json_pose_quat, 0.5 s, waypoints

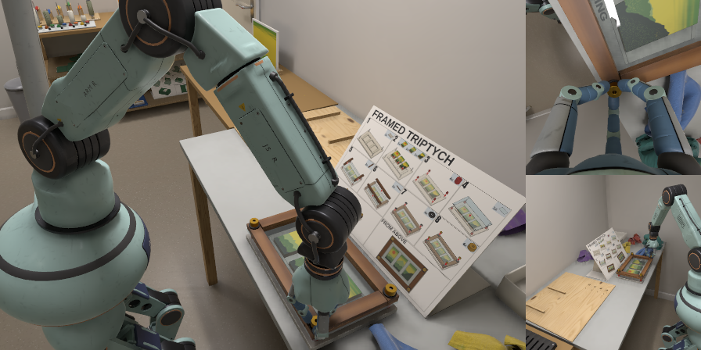R 307 -407 873, 1 0 -100, 60 -80 1, 15, tips 0 -14 146, 14 8 147, -13 8 147. Base. Camera 63 -712 1478, 34 73 -59, 91 -42 -1
{"arm": {"position": [0.307, -0.407, 0.873], "rotation": [0.003, 0.948, 0.319, 0.002], "gripper": 0.015, "thumb": [0.000, -0.014, 0.146], "index": [0.014, 0.008, 0.147], "middle": [-0.013, 0.008, 0.147]}, "base": [0.000, 0.000, 0.000]}

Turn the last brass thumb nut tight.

{"arm": {"position": [0.308, -0.406, 0.872], "rotation": [0.002, 0.982, 0.188, 0.002], "gripper": 0.000, "thumb": [0.000, 0.003, 0.137], "index": [-0.012, -0.004, 0.130], "middle": [0.010, -0.006, 0.130]}}
